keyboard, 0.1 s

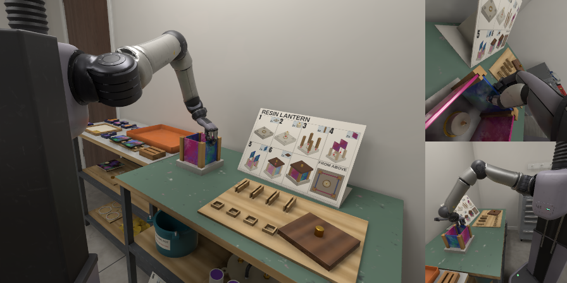R 3 317 959, 2 100 -1, 79 -2 -61, 3, tips 13 33 105, 18 48 105, 4 48 105, -9 34 56. Base. Camera 438, 1 31 95, 100 -4 0

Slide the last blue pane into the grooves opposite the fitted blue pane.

> z5 thumb 0 -2 0 index 0 1 0 middle 0 2 0
